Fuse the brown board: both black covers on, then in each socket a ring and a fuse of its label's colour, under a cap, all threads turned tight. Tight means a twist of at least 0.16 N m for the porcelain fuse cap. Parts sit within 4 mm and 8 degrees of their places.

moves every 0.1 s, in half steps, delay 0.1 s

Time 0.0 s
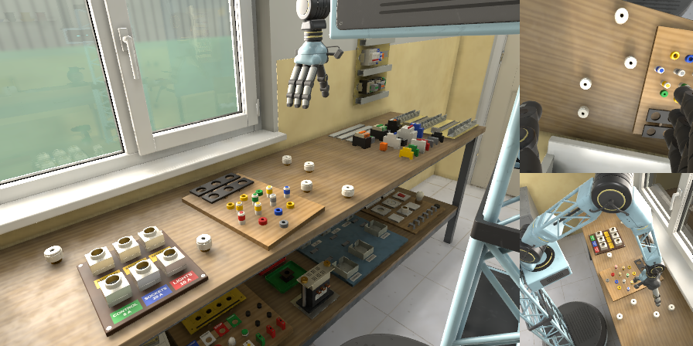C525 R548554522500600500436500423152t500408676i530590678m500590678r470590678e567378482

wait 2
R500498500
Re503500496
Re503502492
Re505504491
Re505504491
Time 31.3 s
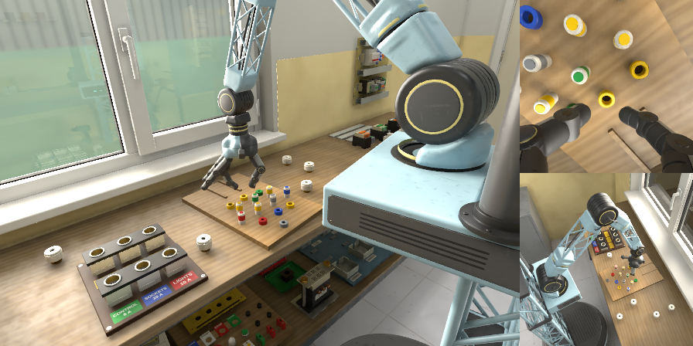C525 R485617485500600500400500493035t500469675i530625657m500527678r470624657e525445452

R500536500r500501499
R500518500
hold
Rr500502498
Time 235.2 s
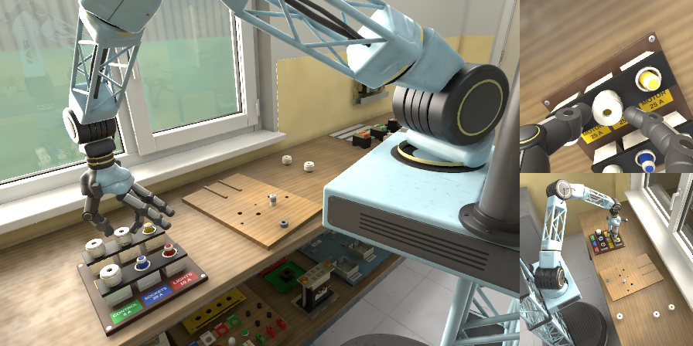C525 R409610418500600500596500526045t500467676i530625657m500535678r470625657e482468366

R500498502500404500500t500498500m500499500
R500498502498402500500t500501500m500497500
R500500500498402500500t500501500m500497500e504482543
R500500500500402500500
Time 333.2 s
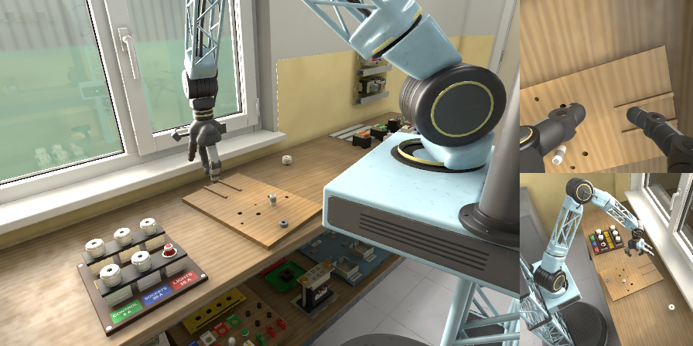C525 R461601479500600500450500586050t500462676i530625657m500536678r470624657e500446411

R543500556500412500500e537490568
R545500558500412500500e541490570
R548498561500412500500
R550498563500412500500
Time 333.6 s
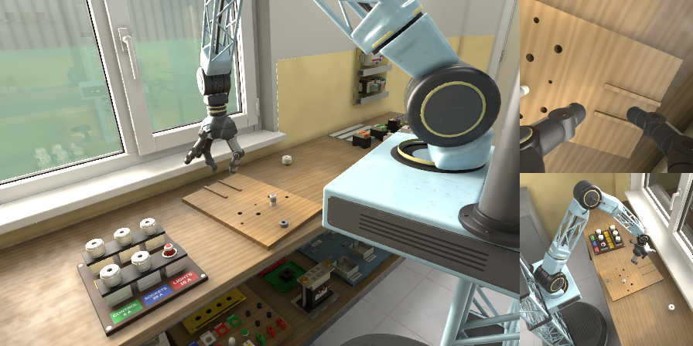C525 R470601490500600500408500538050t500462676i530625657m500536678r470624657e508444426

R553500568500414500500
R557502572500416500500
R564500579500432500500
R569500586500454500500e550508565
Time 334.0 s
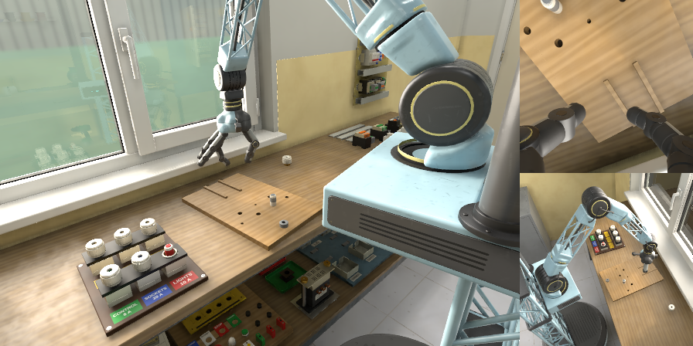C525 R482601505500600500403500474050t500462676i530625657m500536678r470624657e520442442

R571500590500476500500e541512558
R571500590e537514553
R571500590e535516553
R571500590e536520551
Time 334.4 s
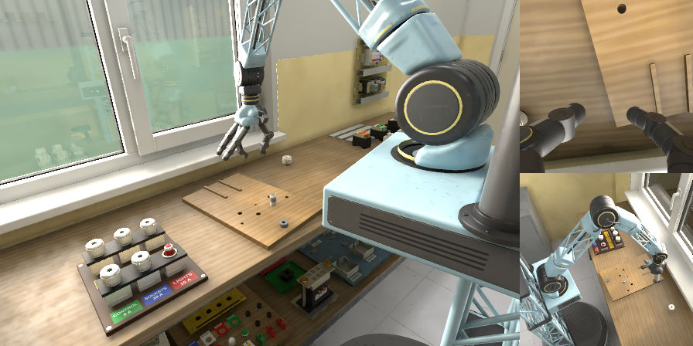C525 R497601524500600500412500453050t500462676i530625657m500536678r470624657e529445455

R571502590500500500500e534522551
R571502590e536524551
R571504590e536526551
R569508588e536532551
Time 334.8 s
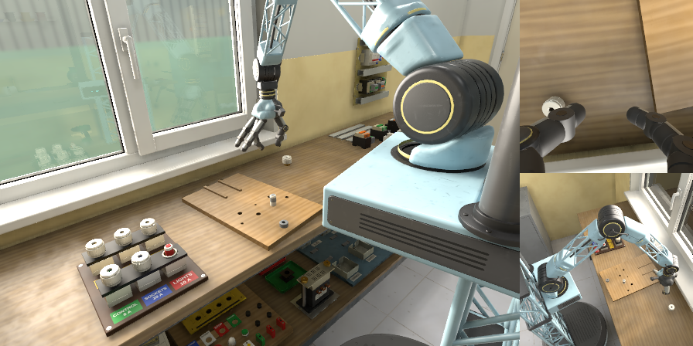C525 R512601543500600499412500453050t500462676i530625657m500536678r470624657e537449467

R565518585e531538553
R560528577e527542552
R543536554e518538543
R522536529e508530527
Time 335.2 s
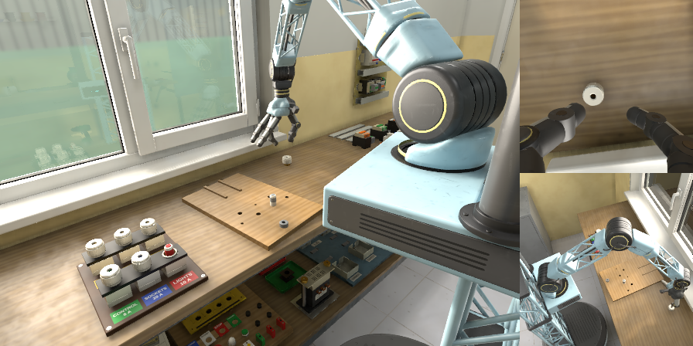C525 R526605561500600499412500453050t500462676i530625657m500536678r470624657e544458478

R507524509e500516512
R502508502502500500500e500504502
Re500498498
hold
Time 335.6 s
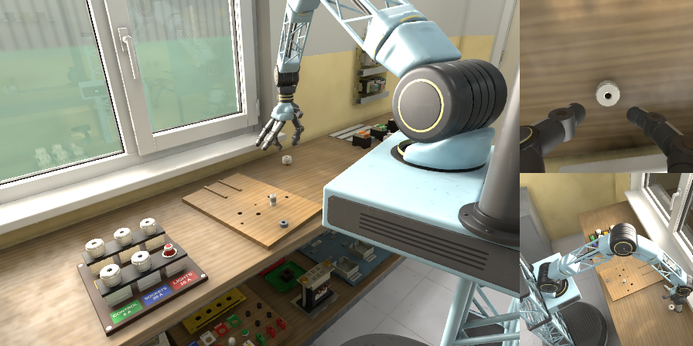C525 R529610565500600499411500453050t500462676i530625657m500536678r470624657e545462482

R498502498
R498512498
R499528496
R499548496
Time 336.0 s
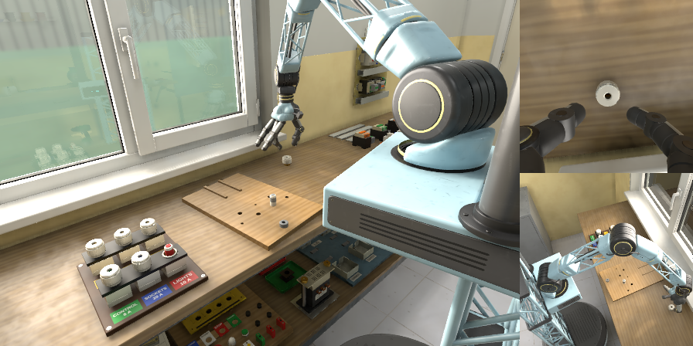C525 R529611565500600500411500454050t500462676i530625657m500536678r470624657e545463483

R499562496
R498558498
R500542500
R500520500
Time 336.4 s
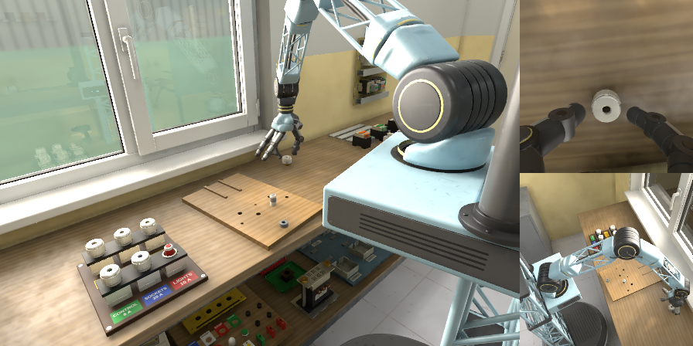C525 R529622564500600500411500454050t500462676i530625657m500536678r470624657e544469487

hold
R500500498
hold
Rt500507500m500491500
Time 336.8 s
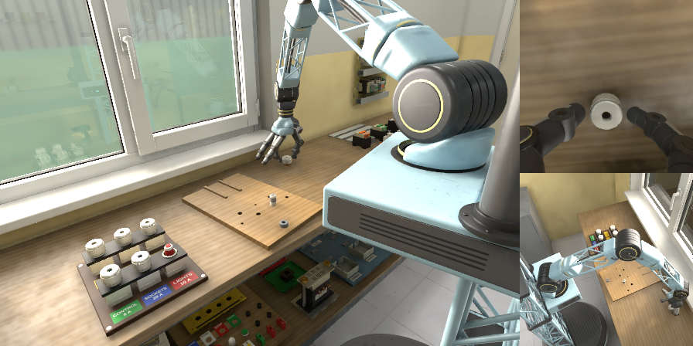C525 R529625564500600500411500454050t500462676i530625657m500536678r470624657e544471488

Rt500509500m500489500
hold
hold
Rt500504500m500494499
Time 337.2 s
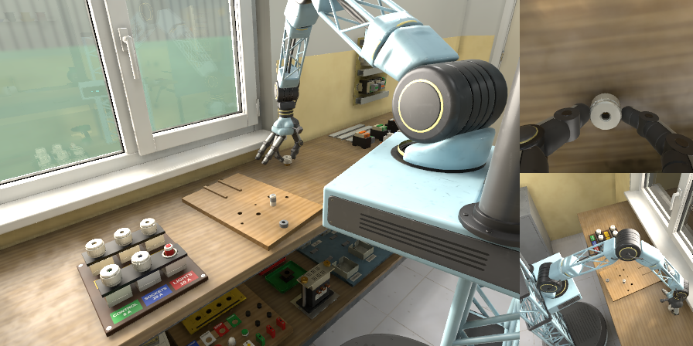C525 R529625564500600500411500454035t500469676i530625657m500527679r470624657e544471488

Rt500506500m500492499
Rt500507500m500490498
Rt500509499m500488497
Rt500509498m500486496
Rt500510497m500484495
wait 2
R500484500
R500462500
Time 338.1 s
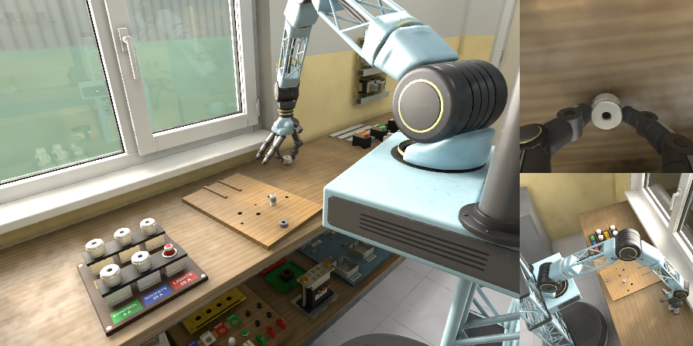C525 R529625564500600500411500454032t500471677i530625657m500527679r470624657e544471488

R497432496500492500500e504456472
R492412487500484500500e505442460
R481410463500478500500e507432450
R470424439500472500500e503430444
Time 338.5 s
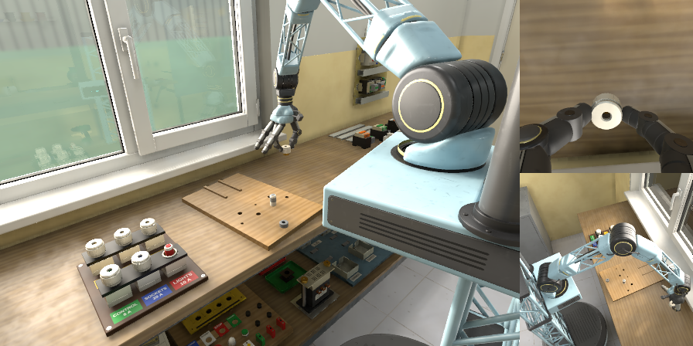C525 R528610562500600500415500447032t500471677i530625657m500527679r470624657e545462482

R456446419500466500500e498438443
R448468406498464500500e491450446
R447486402498462500500
R447496402498460500500
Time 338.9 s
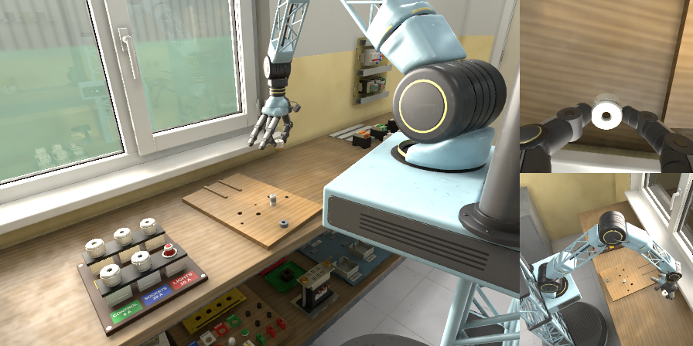C525 R517600542500600501434500425032t500471677i530625657m500527679r470624657e544446468

R447500400498458500500
R447500400500456500500
R447498400500454500500
R447498400498452500500
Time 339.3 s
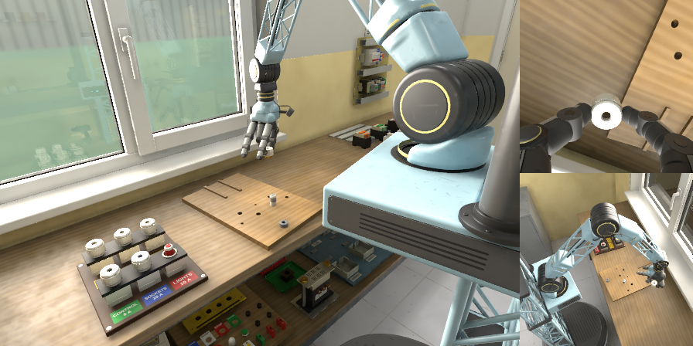C525 R507600523500600501458501409032t500471677i530625657m500527679r470624657e543441461

R447500402498452500500e483480461
R447500402498452500500
R447498400498450500500
R449498400500450500500
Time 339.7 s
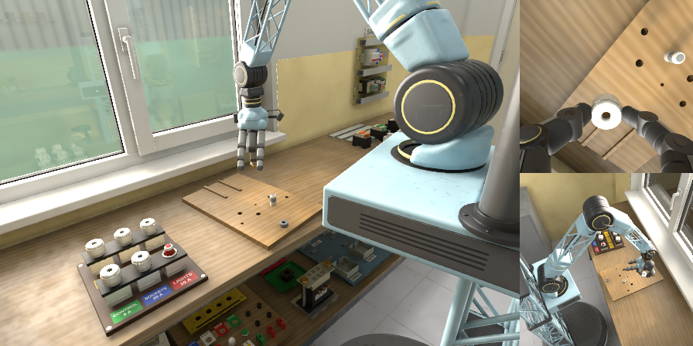C525 R494600499500600500498500400032t500471677i530625657m500527679r470624657e539436451

R449498402500450502500
R447500400498450500500
R447500402498450500500e476494467
R445500402498450500500
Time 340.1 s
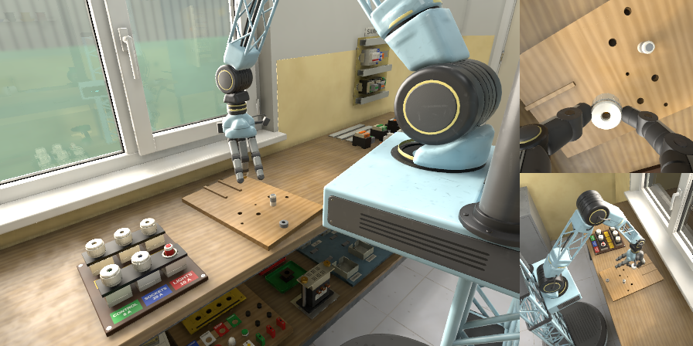C525 R484600481500600500531500405032t500471677i530625657m500527679r470624657e536434445

R447500400498450502500
R449500402498452502500
R449498402500452502500
R447500400500454500500
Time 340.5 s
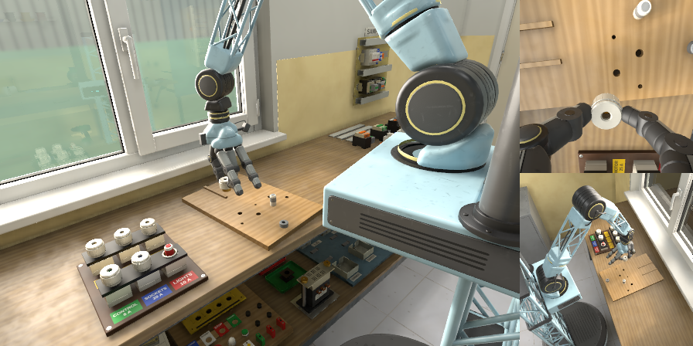C525 R472600460500600500563500422032t500471677i530625657m500527679r470624657e531433439

R447500400500456500500
R447500402498456500500e466506465
R447498402498458500500e466506465
R447500400498460502500
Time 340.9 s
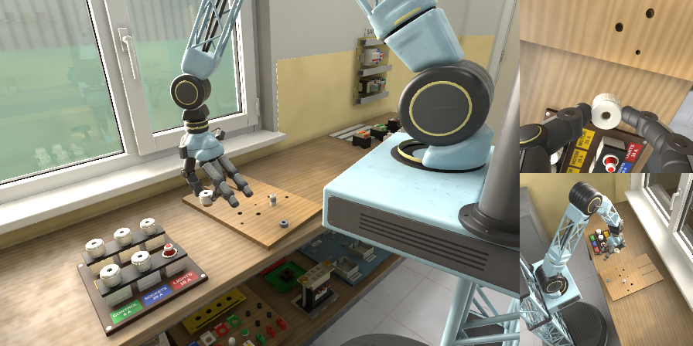C525 R461600438500600500585500448032t500471677i530625657m500527679r470624657e524434431

R447500402500462502500
R449500402500464502500
R448502404500468500500
R453504413500472500500
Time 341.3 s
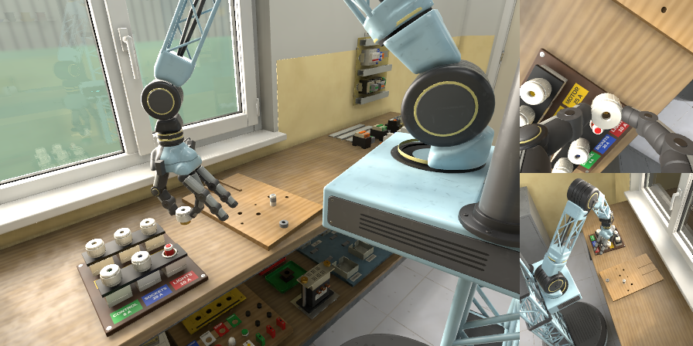C525 R449600417500600500596500473032t500471677i530625657m500527679r470624657e517436425

R465506433498480500500
R476504454498488502500
R489502480500494502500
R497500494
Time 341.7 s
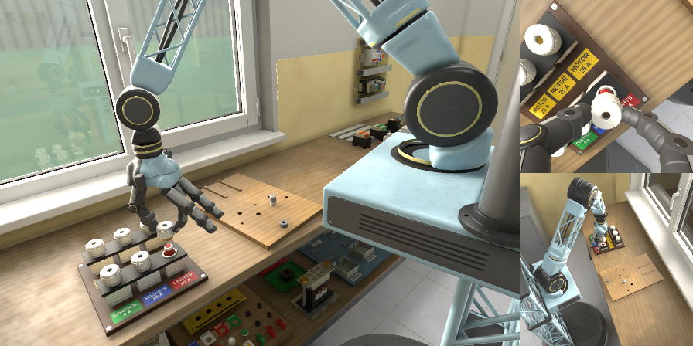C525 R442601404500600500599500486032t500471677i530625657m500527679r470624657e510439420

hold
hold
hold
hold
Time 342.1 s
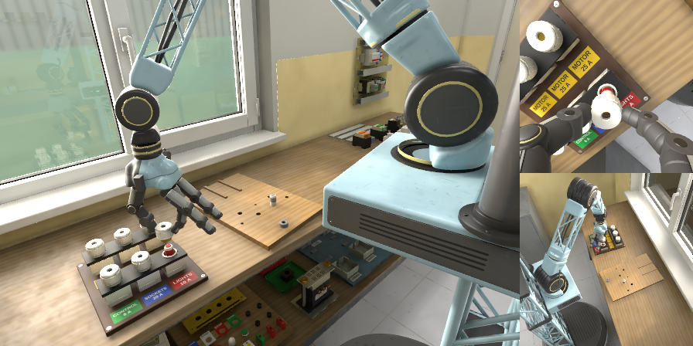C525 R442601404500600500599500487032t500471677i530625657m500527679r470624657e510439420

R502512498
R504526499
R502538498e473520492
R500542500
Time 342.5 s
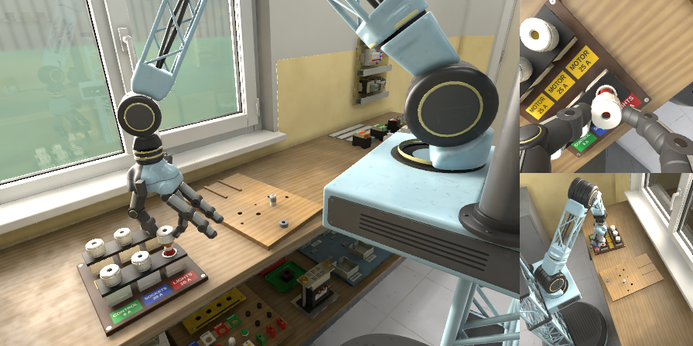C525 R442605404500600500599500487032t500471677i530625657m500527679r470624657e508441420

R500534500
R502524502
hold
R500502498
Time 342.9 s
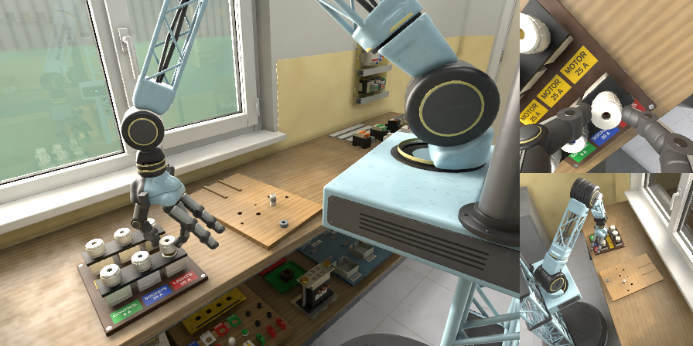C525 R442611404500600500599500487032t500471677i530625657m500527679r470624657e504445419

R500502500t500500499m500496499
Rt500500498m500494498
R500500500500504500500m500492497
R500500500500528500500t500503497m500491496
R498500500500556500500t500505498m500489496
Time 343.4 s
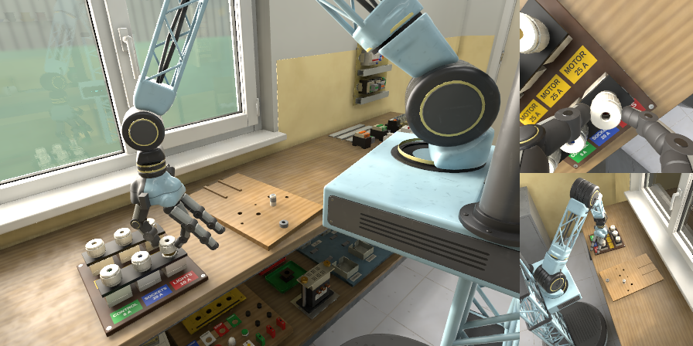C525 R442611404500600500599500486034t500469676i530625657m500527679r470624657e503445419

R498500498500582500500t500507499m500488496
R498498498500598498500
R498498498500606498500t500502501m500498500e492494438
R496500497500608500500t500503502m500497501
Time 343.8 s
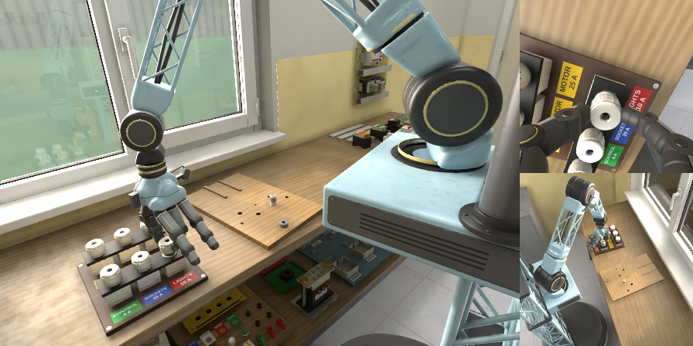C525 R443611404500600500577500436033t500470675i530625657m500526678r470624657e502444411

R496500497502608500500t500504502m500495501
R498502500500606498500t500506501m500492500
R500502498500606498500t500508499m500490498
R500504498500606500500t500509497m500489496
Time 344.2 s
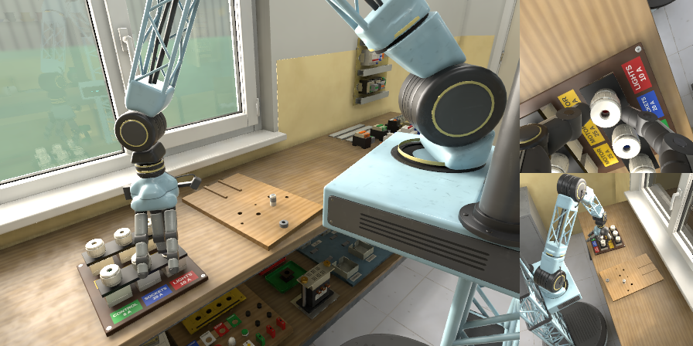C525 R442611403500600500497500400034t500470678i530625657m500526680r470624657e501443397

R498504498500606500500e492506440
R498504498500608500500t500502498m500499498
R498504498500608500500t500504496m500498497
R498502500500606500500t500506495m500498497
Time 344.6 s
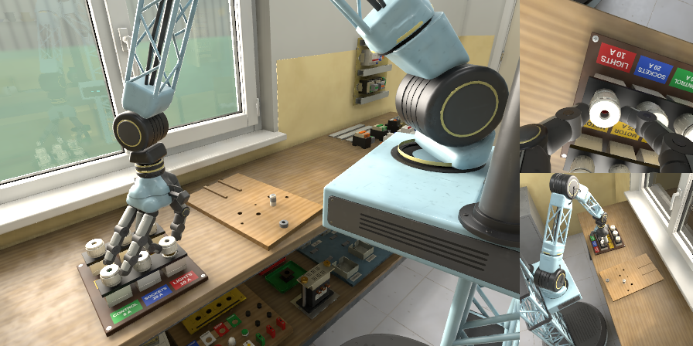C525 R442611403500600500426500433034t500468677i530625657m500526678r470624657e499444385

R498502500500606500500t500510494m500496497
R498500498500606500500t500513495m500495499
R498498500500606500500t500516496m500495500e492514438
R498498500500606500500
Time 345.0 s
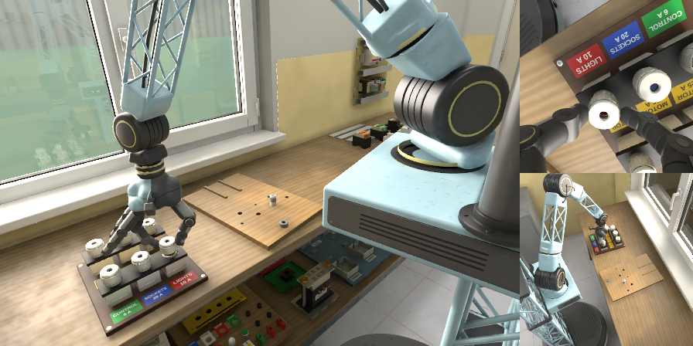C525 R442612404500600500400500496033t500468674i530625657m500525676r470624657e498445377

R496500499500606500500
R496500499500606500500
R496500501500606500500t500502501m500498500e494526437
R496500501502604500500t500502502
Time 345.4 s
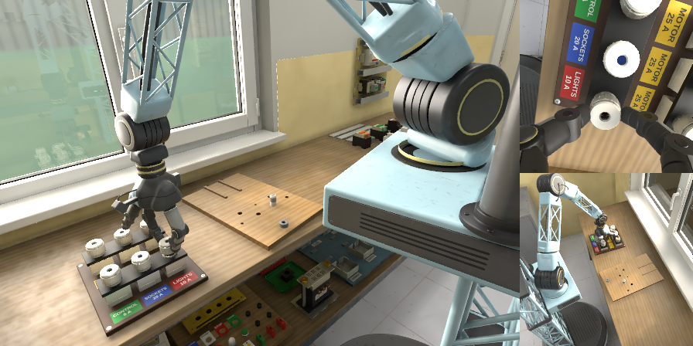C525 R442612404500600500427500568033t500470675i530625657m500526678r470624657e497449365

R498500502502600500500t500504503m500496501
R500502502500598500500t500507502m500494500
R502502502500596500500t500509500m500492499
R502504502500594500500t500511498m500491498e495532449
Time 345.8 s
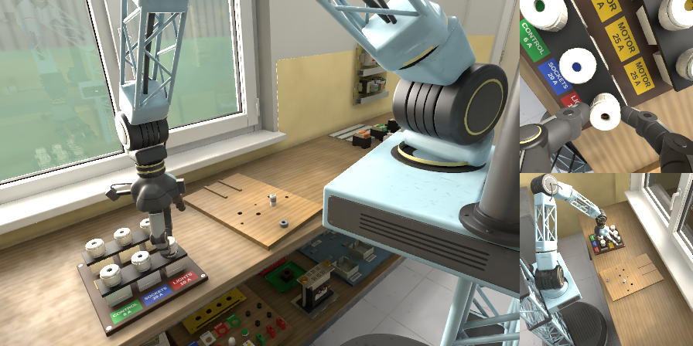C525 R442611404500600500503500600033t500470678i530625657m500526679r470624657e496455351

R502504500500592500500
R502504500500592498500
R502504502500592498500t500500496m500496497e496536453
R502504500500592500500t500497495
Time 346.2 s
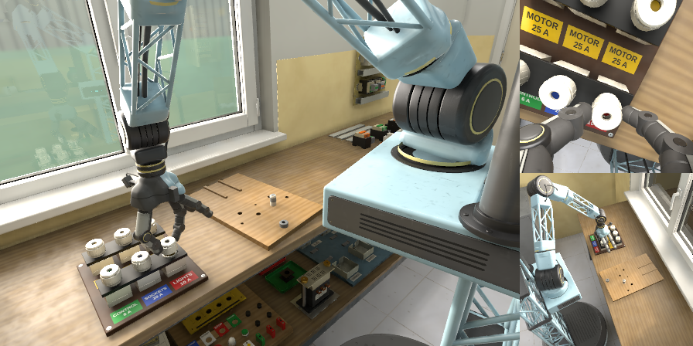C525 R442611403500600500560501580033t500471678i530625657m500527680r470624657e496460343

R504504501500590500500t500495495m500495497
R502502498500588500500t500498495m500491497e498534457
R503502496500588498500t500500499m500488497
R501500496500584500500t500503502m500487497
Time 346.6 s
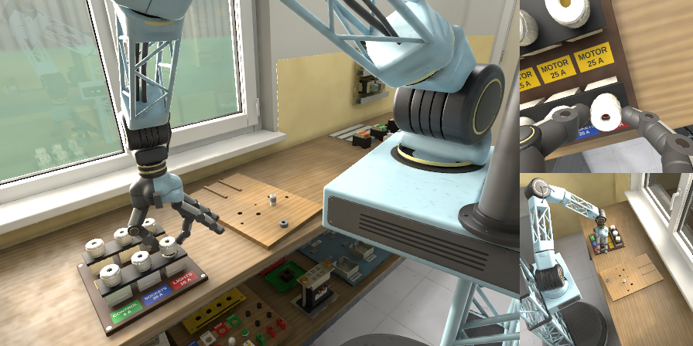C525 R442612404499600500597501525036t500468673i530625657m500527678r470624657e495467334

R500500498500566500500m500487497e499524474
R498500498500532500500m500487498
R498502498t500504503
Rt500506503m500487497
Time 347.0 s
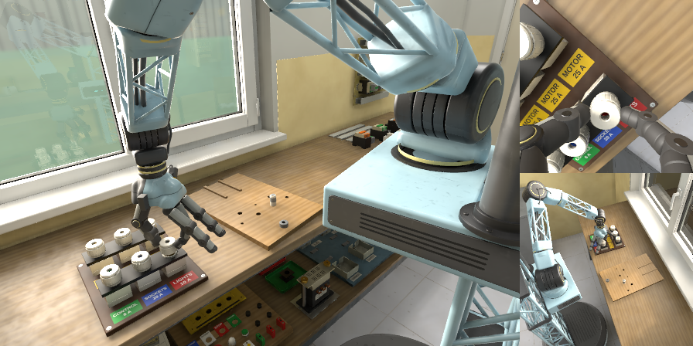C525 R443612403500600500598500479033t500469675i530625657m500526678r470624657e495472328

R500500500500500500500t500507502
Rt500508500m500486495
Rt500508498
Rt500508496
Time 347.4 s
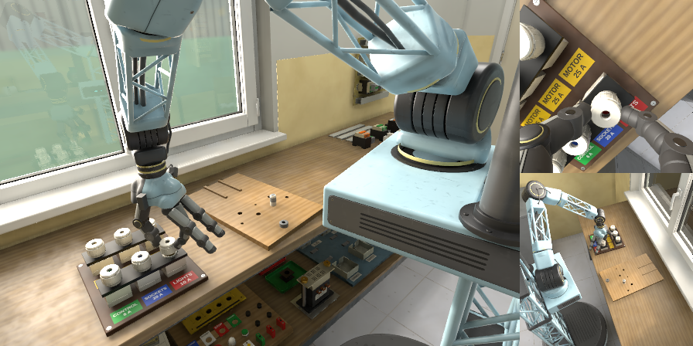C525 R443611403499600500598501478032t500471678i530625657m500526679r470624657e496471328

hold
Rt500500498m500498499
R502504502t500500501m500499500
R502504502498496498500m500500501
Rt500500501m500500501
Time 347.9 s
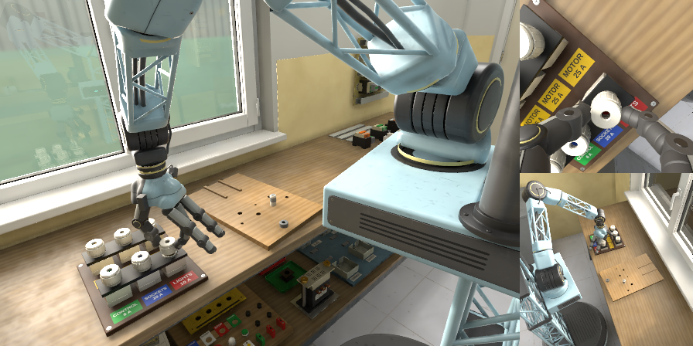C525 R443612403500600500598500479034t500470677i530625657m500527679r470624657e495472329

R502502502500496500500m500501500
R502498502500476500500t500499500
R502492502500450500500t500498500m500503499
R500490502500428500500t500494499m500505499e505472525
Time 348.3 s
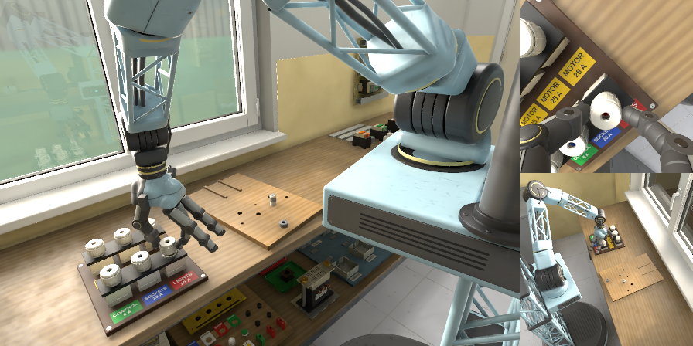C525 R443612403500600500599500487036t500469678i530625657m500528679r470624657e495471330

R500490502500416500500t500492498m500507499e504470529
R498494500500412500500t500495498m500505499e503468535
R500496502500410500500t500498499m500502500
R500498502498408500500e501470540
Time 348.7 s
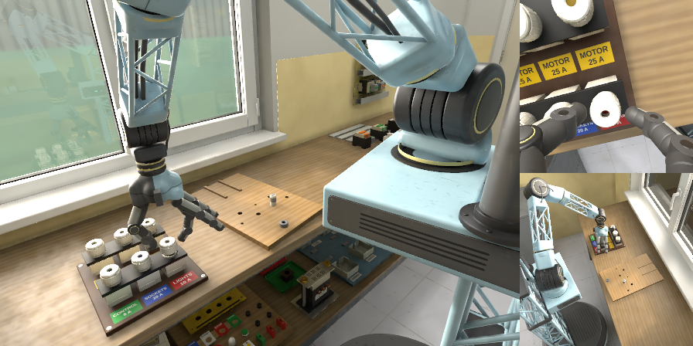C525 R443610404500600500590500544049t500463677i530625657m500534678r470624657e496464336

R500498502498408500500t500501500m500499500
R498500502500408500500
R498498500500406500500
R500500500500406500500e502474545
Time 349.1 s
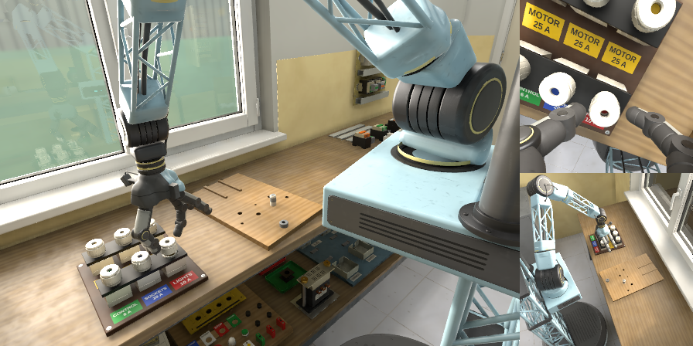C525 R442610404500600500541500591049t500463676i530625657m500534678r470624657e497457345

R498500500500406500500
R500500500500404500500
R500498500498402500500e505476551
R500498500498400500500
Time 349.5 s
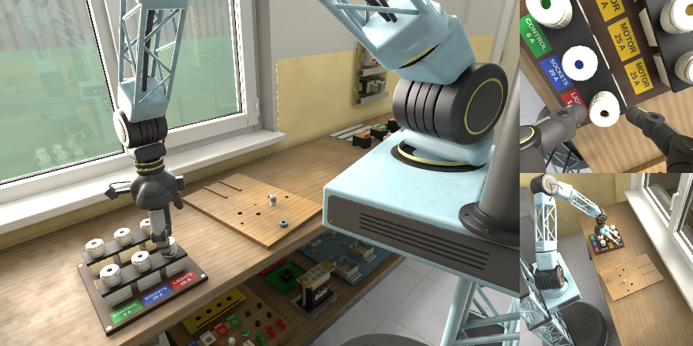C525 R442610404500600500472500596048t500463676i530625657m500534678r470624657e497452356

R498498498498398500500
R500500500498396500500
R500500500500396500500e503482551
R500500498500396500500
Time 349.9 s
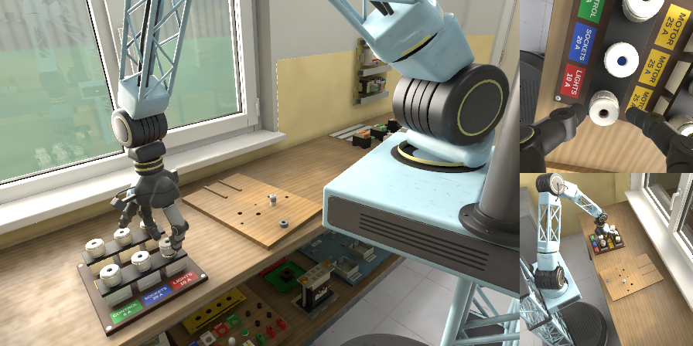C525 R442610404501600500413501549048t500463676i530625657m500534678r470624657e498447368

R501498496498394500500
R502498500498392500500e507488555
R502500500498392500500
R502500498498392500500
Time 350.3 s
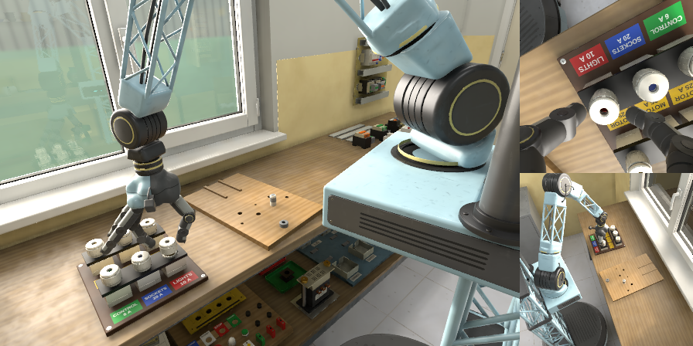C525 R442610404501600500404501472048t500463676i530625657m500534678r470624657e499444379

R500498500498392502500e505492555
R502500502498394502500
R502500498498394500500
R502500500498392500500
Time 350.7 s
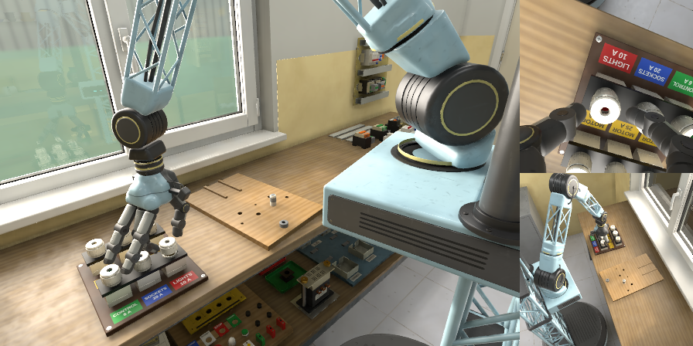C525 R442610403500600500454500411048t500463676i530625657m500534678r470624657e501442390

R500498502498392500500
R502500500500392502500e508502549
R502500500500392502500
R502500500498392500500e507504551
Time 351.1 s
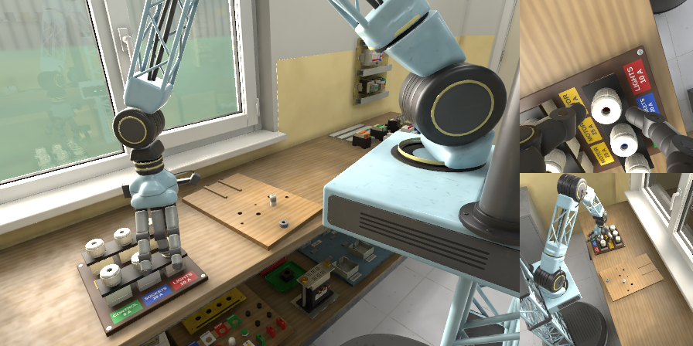C525 R442610404500600500532500405048t500463676i530625657m500534678r470624657e502442402

R500500502498394500500
R500504500498394500500
R500508500498398502500
R500510502498416502500
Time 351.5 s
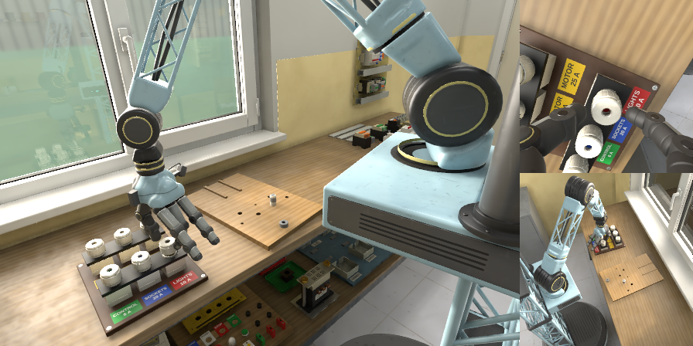C525 R442610404501600500594499467048t500463676i530625657m500534678r470624657e503444417

R502510502500442500500e500516546
R500506498500472500500
hold
R500498500
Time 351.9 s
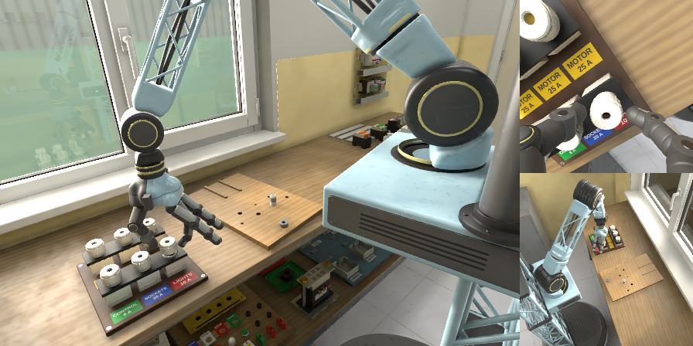C525 R442612404501600500600499503048t500463676i530625657m500534678r470624657e503447423

R502498500500500500500
hold
R500500500
Rt500510499m500490500
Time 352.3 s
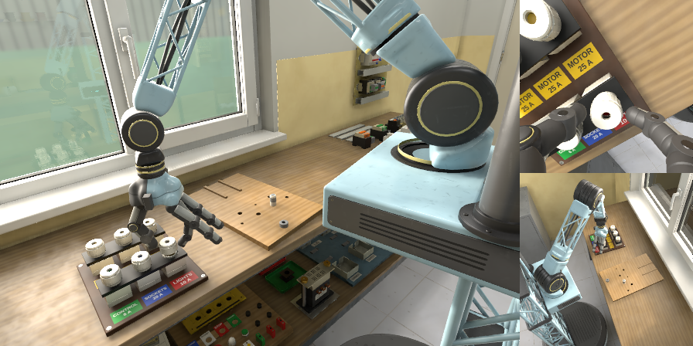C525 R442612404501600500600499503048t500463676i530625657m500534678r470624657e503447423

Rt500510500m500484496
Rm500484496
Rt500505500m500484495
Rt500508499m500484495
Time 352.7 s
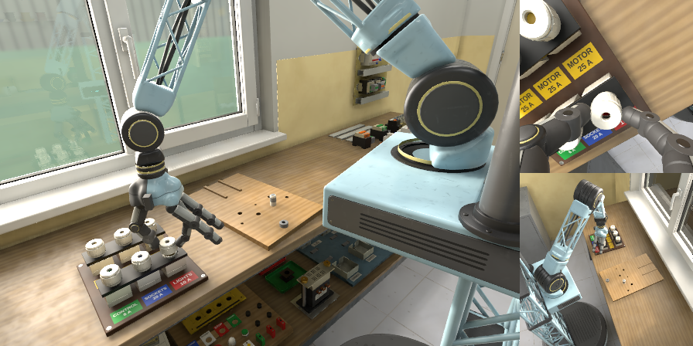C525 R442612404501600500600499503035t500470677i530625657m500527678r470624657e503447423

Rt500511498
Rt500514497
Rt500516496
Rt500518495
Rt500519494
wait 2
R502500500500528500500
